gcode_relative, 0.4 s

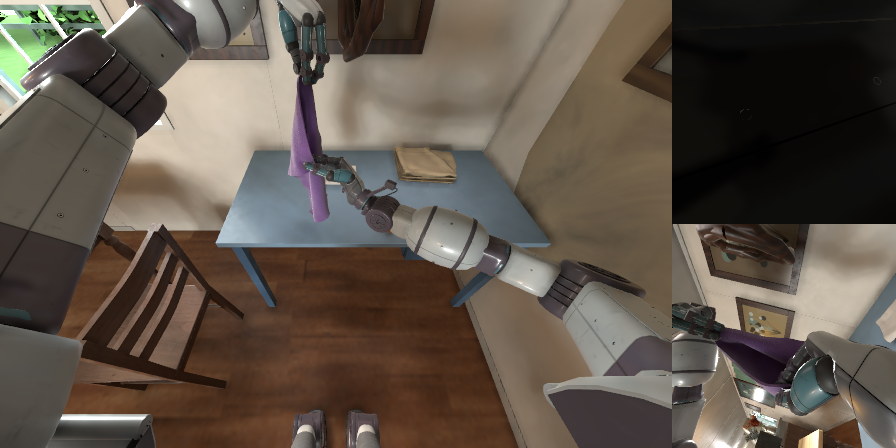R 633 72 1175, -8 92 37, 100 9 -1, 0, tips 21 45 154, 30 64 155, 6 62 155. L 703 65 1366, -19 -6 -98, 66 73 -17, 0, tips 22 -42 155, 29 -61 154, 6 -59 154. Base. Head 0 50. Camera 104 0 1544, 64 0 -77, 0 -100 0

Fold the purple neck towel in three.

T1 G91 G1 X-1.2 Y-7.6 Z-1.3 A-6.2 B-0.6 C-0.8 S0.0
T2 G91 G1 X-2.3 Y4.8 Z-4.6 A-0.3 B0.9 C8.4 S0.0
